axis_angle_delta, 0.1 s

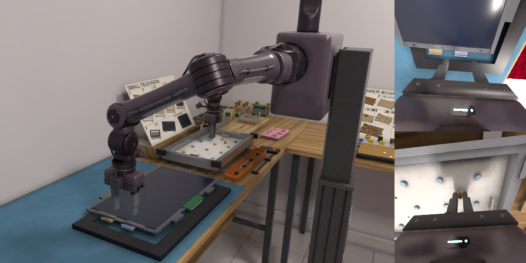R 539 -328 27, 0 0 -100, 0 -100 0, 11. L 411 531 57, 0 0 -100, -100 0 0, 56. Base. Camera -223 1308 604, 44 -85 -29, -88 -47 3

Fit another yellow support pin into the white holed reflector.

right position: -0.1 0.1 -0.4; gripper: 0.0
left position: 0.0 0.0 0.0; rotation: 0.52 -0.85 -0.05 0.1
base: 0.0 0.0 0.0
